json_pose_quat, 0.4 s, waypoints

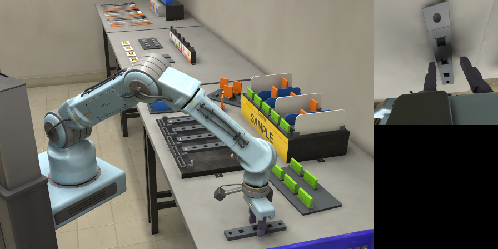R 217 -581 27, 0 0 -100, -54 -84 0, 44. Base. Camera -619 -1114 765, 67 61 -42, 67 -74 -1
{"arm": {"position": [0.217, -0.581, 0.027], "rotation": [0.002, -0.960, 0.280, 0.002], "gripper": 0.044}, "base": [0.000, 0.000, 0.000]}

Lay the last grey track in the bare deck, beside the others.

{"arm": {"position": [0.216, -0.583, 0.016], "rotation": [0.000, -0.960, 0.280, 0.003]}}
